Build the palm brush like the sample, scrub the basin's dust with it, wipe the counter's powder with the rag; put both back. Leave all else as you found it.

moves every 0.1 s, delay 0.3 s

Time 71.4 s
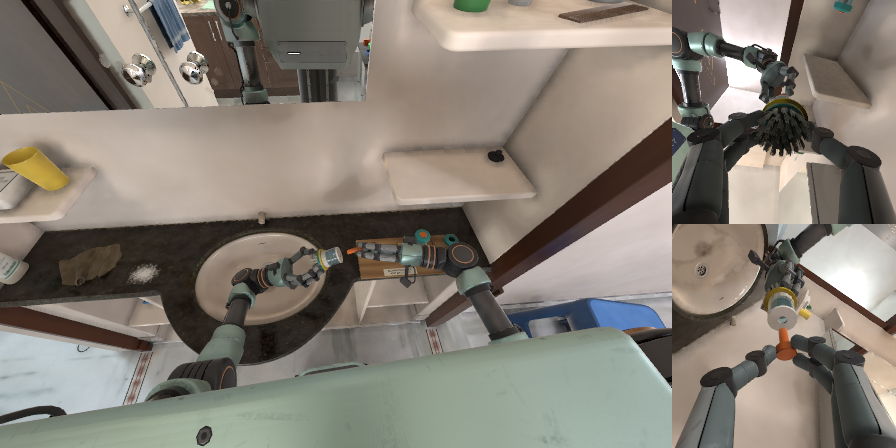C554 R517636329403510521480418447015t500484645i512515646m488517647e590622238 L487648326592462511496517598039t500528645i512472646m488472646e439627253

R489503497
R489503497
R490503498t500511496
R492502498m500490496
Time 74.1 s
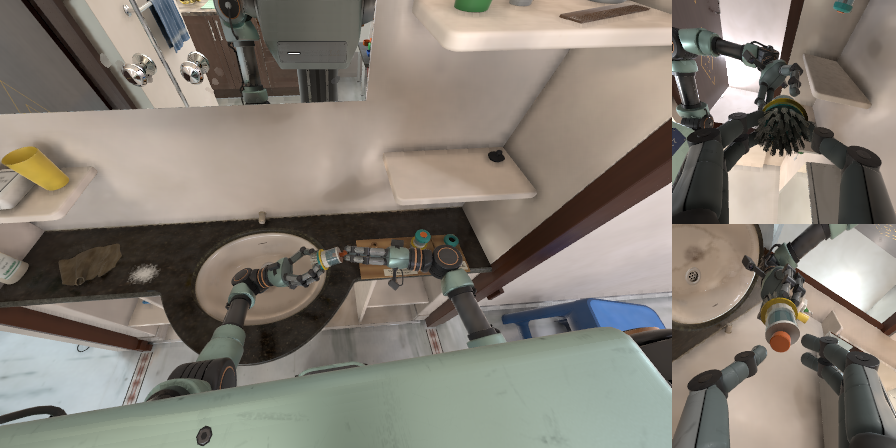C554 R511639327402509519482417448037t500472645i512527646m488527647e580626238 L487648326592462511496518598039t500528645i512472646m488472646e439627252

R493487490
R492492493
R491498496
R491502497
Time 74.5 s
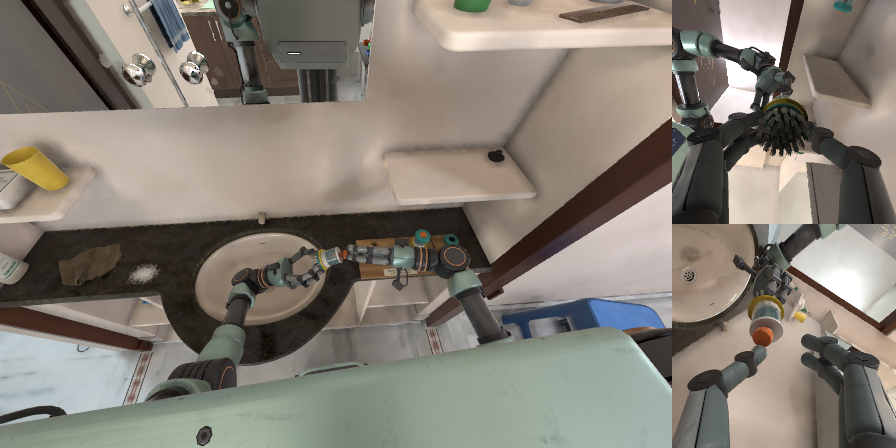C554 R511633324402509519482417448037t500472645i512527646m488527647e584625235 L487648326592462511496517598039t500528645i512472646m488472646e439627252

R491503498
R494502498
hold
Rt500498501
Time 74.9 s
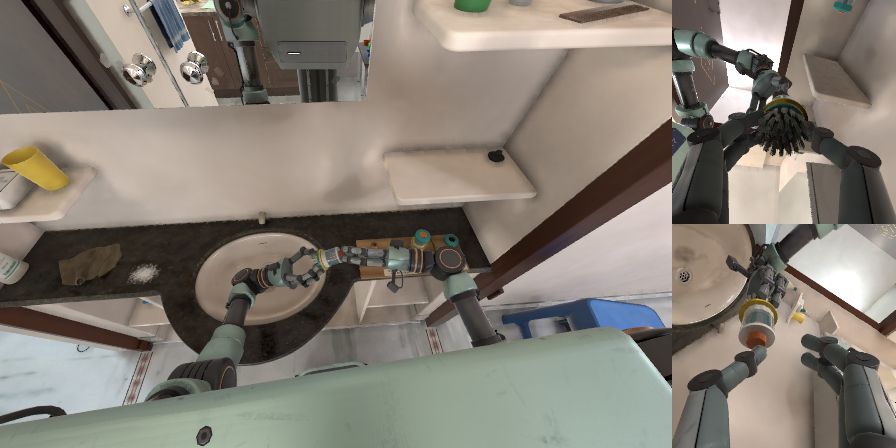C554 R508633323402509519482417448037t500472645i512527646m488527647e581626234 L487648326592462511496518598039t500528645i512472646m488472646e439627252

hold
hold
R504497500t500488501i500509500m500509500
R512496501500500500500t500482500i500512500m500512500
R524498505499502497500t500487500
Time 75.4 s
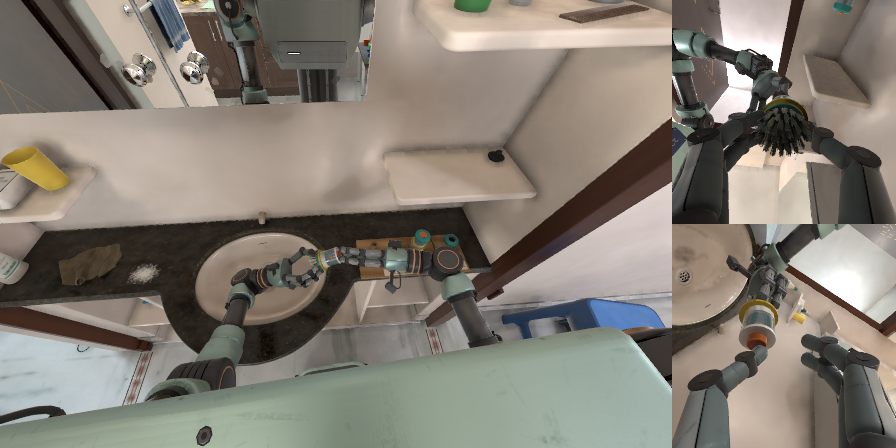C554 R507633323402509519482417448037t500473645i512527646m488527647e579626234 L486648326592462511496518598039t500528645i512472646m488472646e439627253

R534503508497504493500t500496500m500506500
R540510511496505489500t500501500
R542515514495507486500
R543518515495508484500
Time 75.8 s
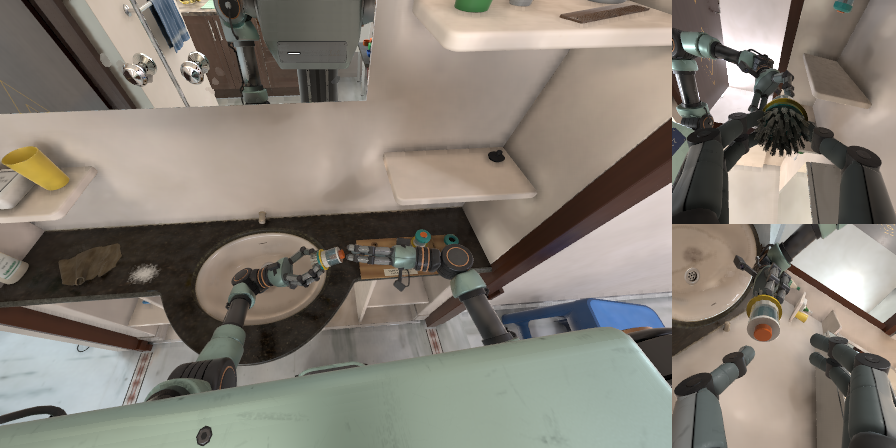C554 R514633325403513520478417449062t500458646i512537646m488537647e586624235 L487648326592462511496517598039t500528645i512472646m488472646e439627252

R544519515495508483500t500501500
R543518515495508484500
R544518516495509484500
R543518515495509484500
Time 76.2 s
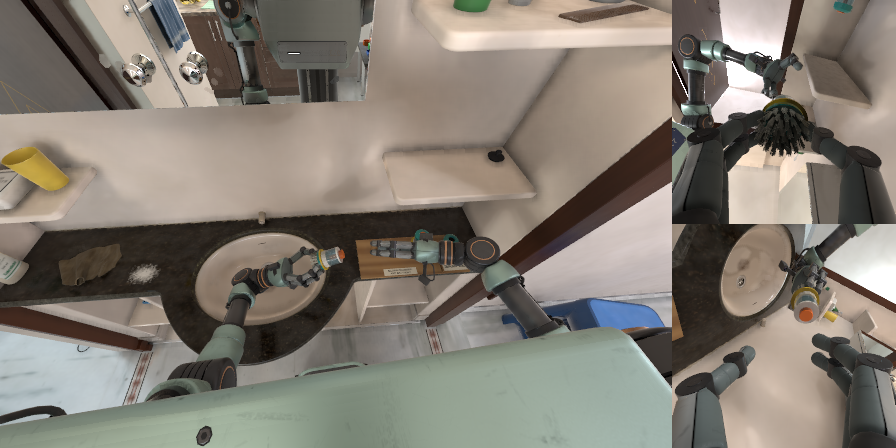C554 R535641332411537528454421460062t500459646i512538646m488539647e609610239 L487648326592462511496518598039t500528645i512472646m488472646e439627252

R542518515495509484500
R542518515496509484500
R542518516496509484500
R542518515496509484500
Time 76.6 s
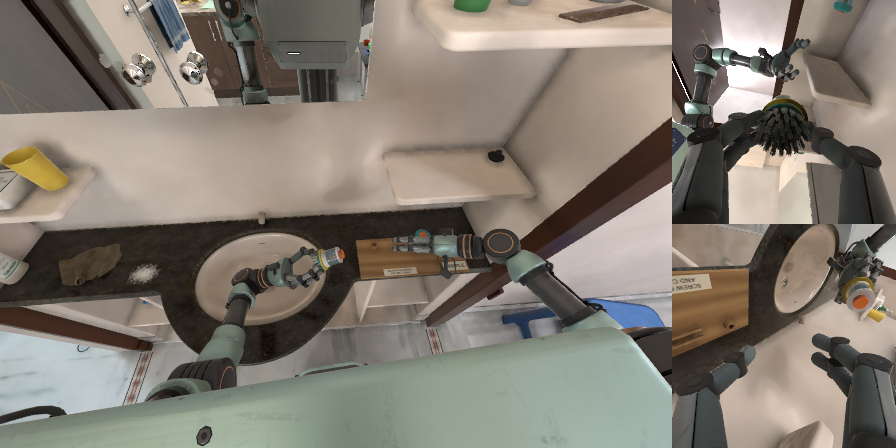C554 R554650339427558535433431473062t500460646i512538646m488539647e619600243 L487648326592462511496518598039t500528645i512472646m488472646e439627252

R542518515496509484500
R542519515496510484500
R542519516496510484500
R541519515496510484500
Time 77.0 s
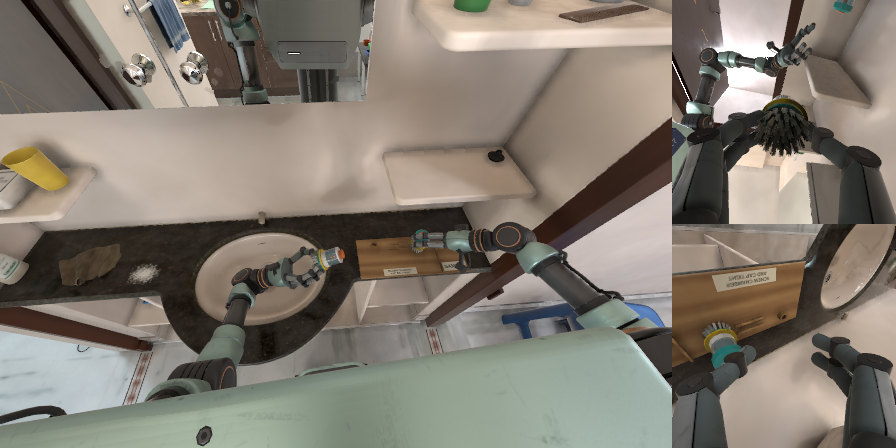C554 R570657345444573538418445485062t500460646i512538646m488539647e621598246 L487648326592462511496518598039t500528645i512472646m488472646e439627252

R542519516497510484500
R542519516497510484500
R541518515497510484500
R538517514497509485500
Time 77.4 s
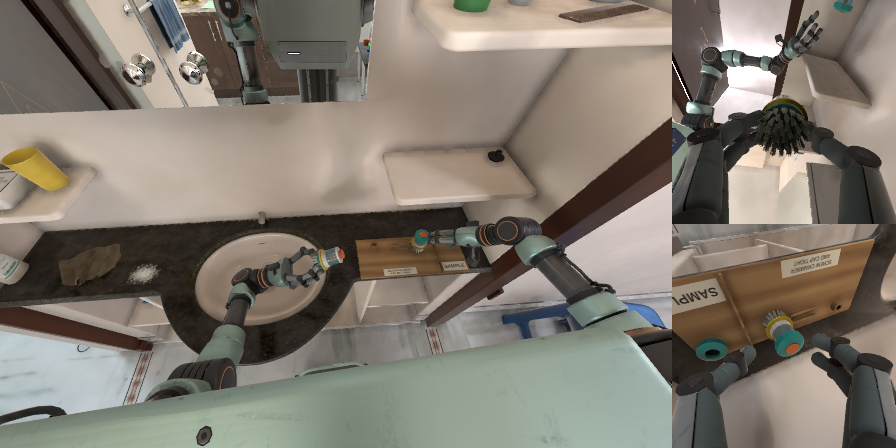C554 R592668352471587540406467503062t500460646i512539646m488539647e617602251 L487648326592462511496518598039t500528645i512472646m488472646e439627252

R533515512498508486500
R525511509499506489500
R515506505500504493500
R506502502
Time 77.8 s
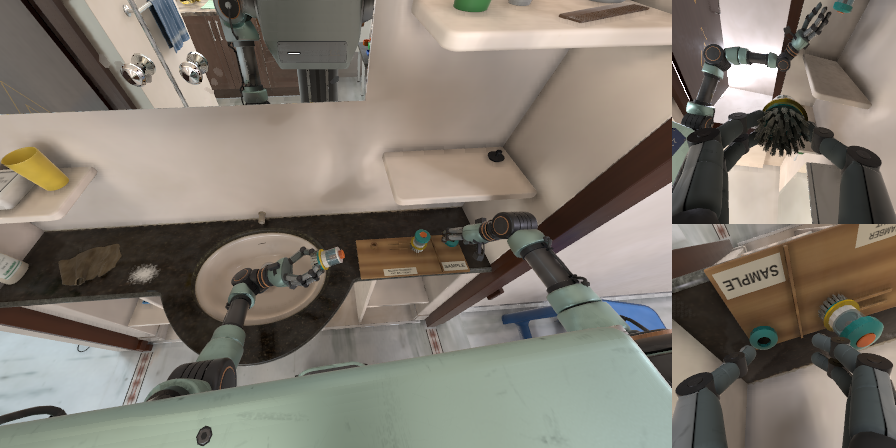C554 R609676358495592538402488516062t500460646i512539646m488539647e611608258 L487648326592462511496518598039t500528645i512472646m488472646e439627252

hold
hold
hold
hold
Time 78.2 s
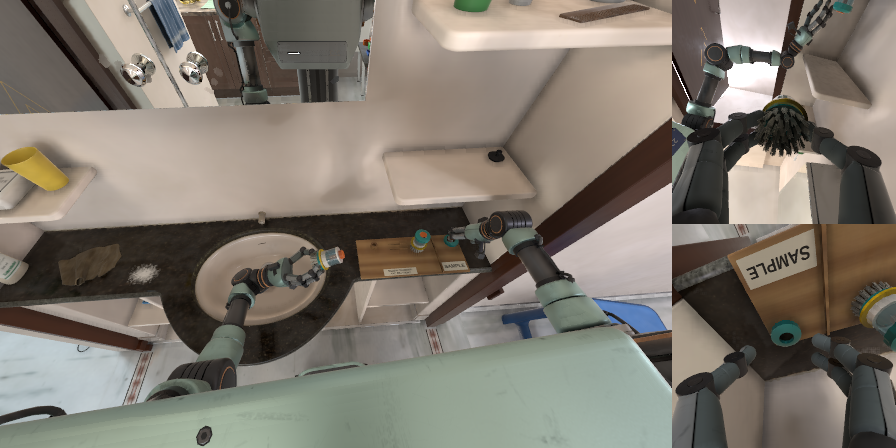C554 R613678360502593537402494520062t500460646i512539646m488539647e609609260 L487648325592462511496518598039t500528645i512472646m488472646e439627252

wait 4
R500498499
hold
R499498499
R499498499
hold
hold
R499502502
R499507505
R499513509
R499517512
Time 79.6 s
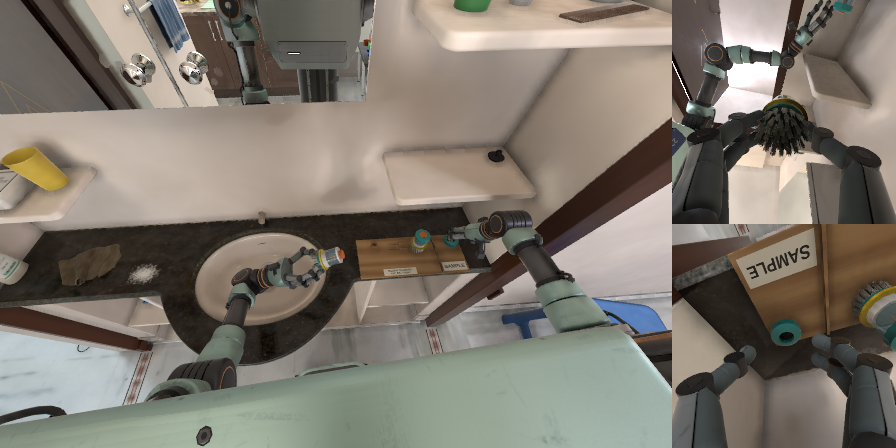C554 R613678361502593538402494520062t500460646i512539646m488539647e608609260 L487648326592462511496517598039t500528645i512472646m488472646e439627252

R499519514
R499519513
R499516511
R499512508
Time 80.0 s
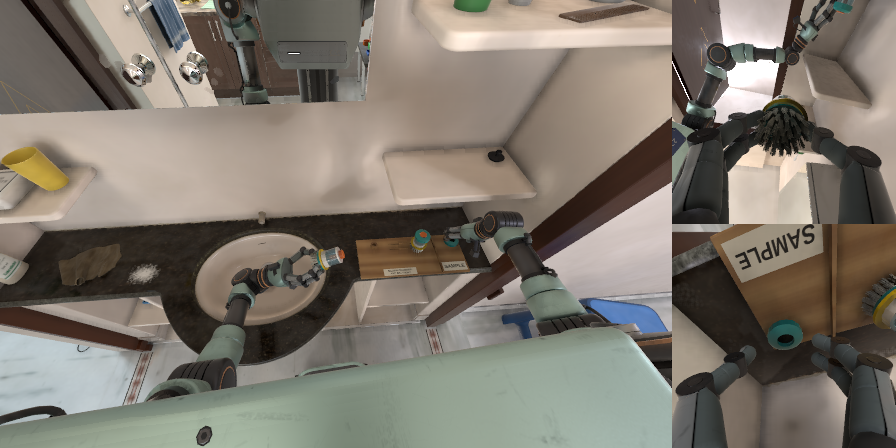C554 R614684365501593537402494520062t500460646i512539646m488539647e604612265 L487648326592462511496518598039t500528645i512472646m488472646e439627252

R499508506
R499505504
hold
hold
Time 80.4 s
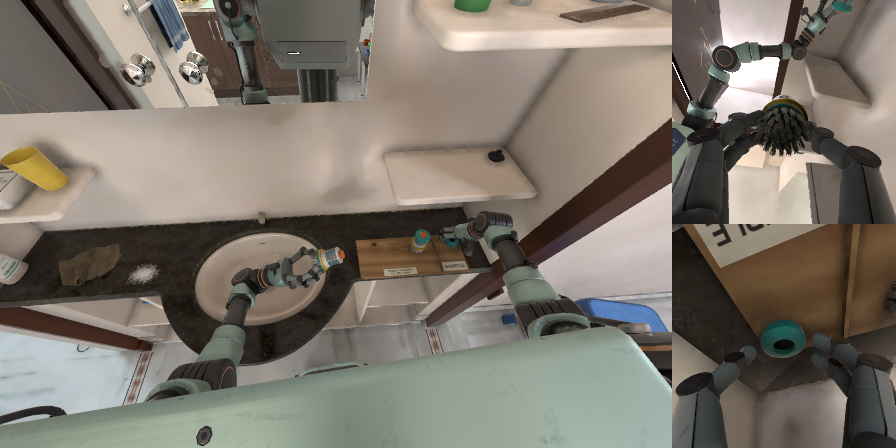C554 R613691369501593537402493520062t500460646i512539646m488539647e597614272 L487648325592462511496518598039t500528645i512472646m488472646e439627252

R500499499
hold
hold
R499498499t500510500i500492500
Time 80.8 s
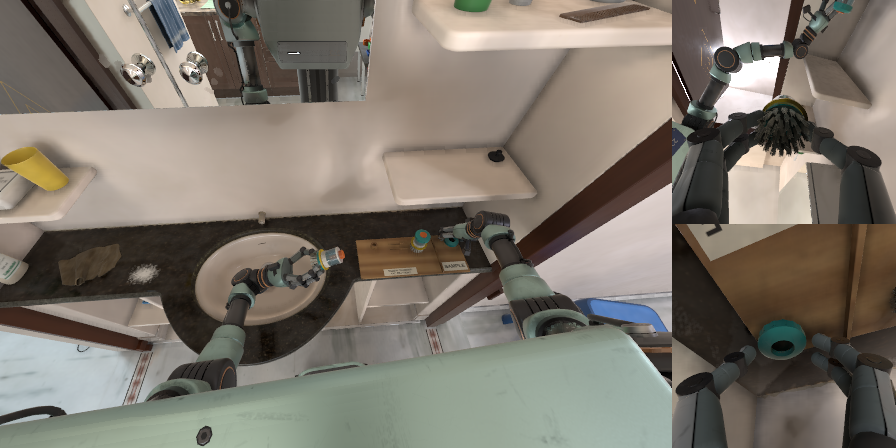C554 R614692370502593538402494520062t500460646i512539646m488539647e596614274 L487648325592462511496518598039t500528645i512472646m488472646e439627252

Rt500507502i500496502
Rt500506502i500496502
Rt500507502i500496502
Rt500509500i500495501
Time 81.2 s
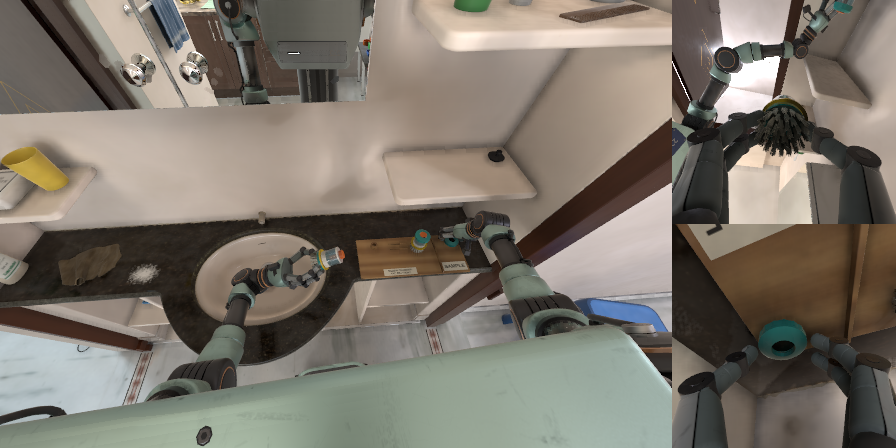C554 R613692371502593538402494520055t500464646i512535646m488539647e595614274 L487648325592462511496518598039t500528645i512472646m488472646e439627252

Rt500510500i500494501
Rt500512499i500494501
Rt500513498
Rt500511498i500491500
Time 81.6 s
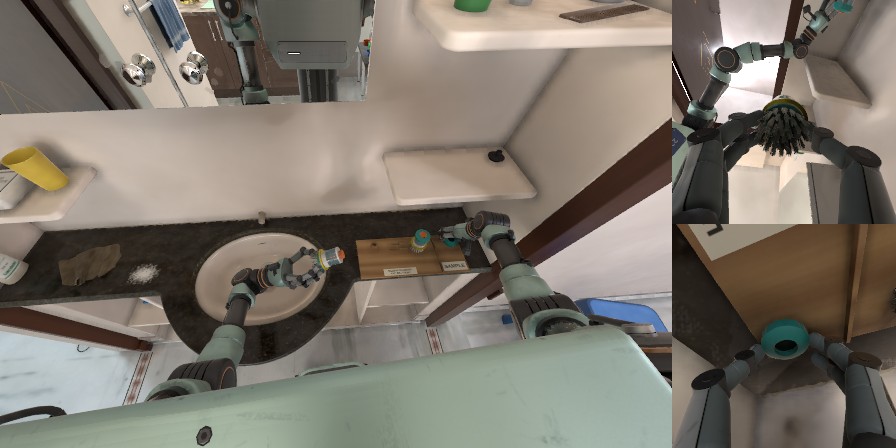C554 R614692371502593538402494520049t500471648i512534649m488539647e596614275 L487648325592462511496517598039t500528645i512472646m488472646e439627252

Rt500509498i500489499
Ri500488499
hold
R498499498
R498495495
R499489492
R500480488
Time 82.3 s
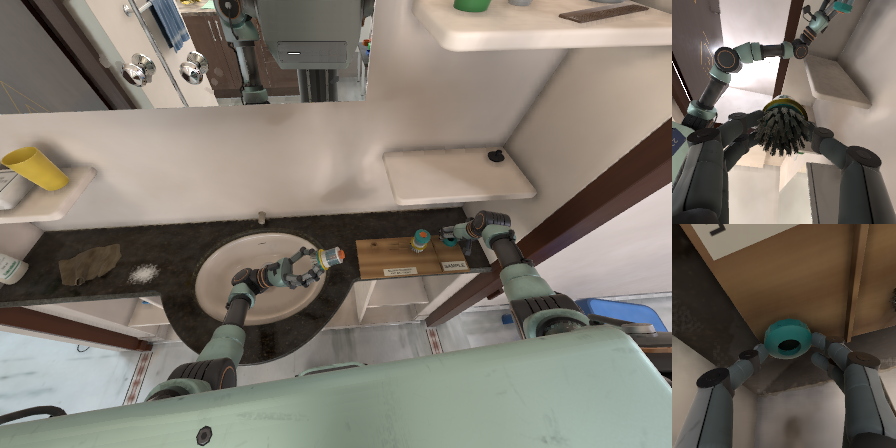C554 R614692371501593538402494520047t500474649i512537650m488539647e596614274 L487648326592462511496517598039t500528645i512472646m488472646e439627252

R500474483
R498472481
R494472480500500502500
R483474476501499507500
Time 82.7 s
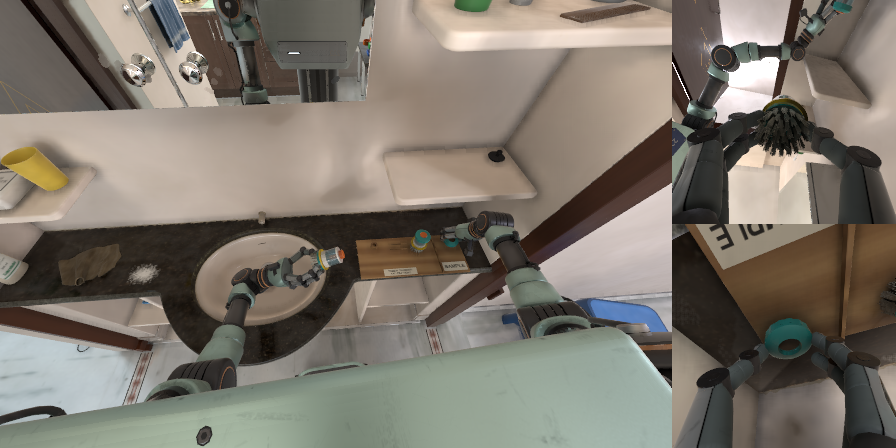C554 R614688368502593538402494520046t500474648i512537651m488539647e599613269 L487648325592462511496518598039t500528645i512472646m488472646e439627252

R471476472501497511500
R461477468502496515500
R456477467502496518500
R453478468502496519500
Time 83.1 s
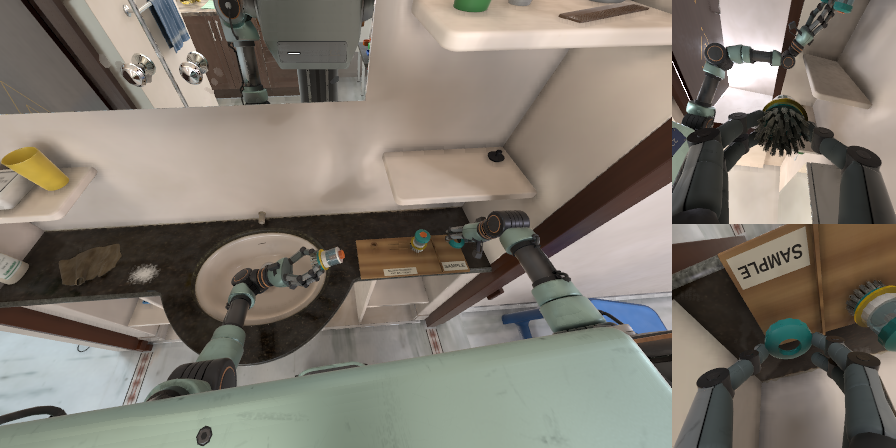C554 R609676358496592538403488519046t500474648i512537651m488539647e612607255 L487648325592462511496518598039t500528645i512472646m488472646e439627252

R452478472501495519500
R452477477501495519500
R451477482502495519500
R451478486502495519500
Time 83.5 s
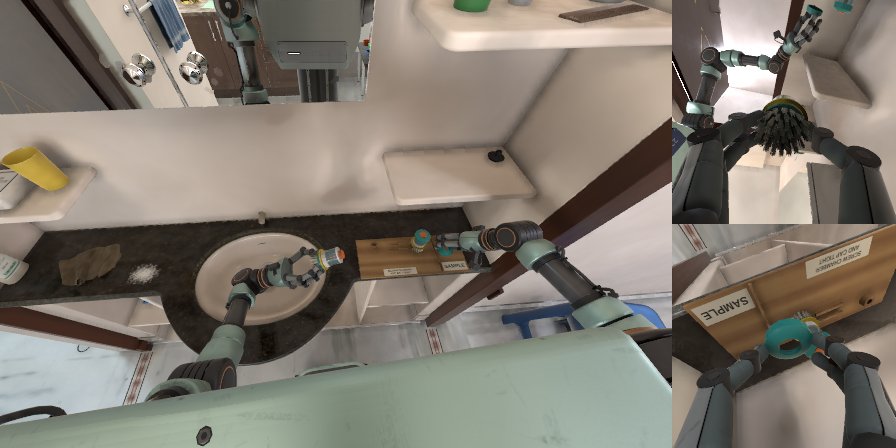C554 R592668347475588540406467513046t500474648i512537651m488539647e621598247 L487648326592462511496517598039t500528645i512472646m488472646e439627252

R450477488501495519500
R451477489500495519500
R449477489501495520500
R449478489501495519500
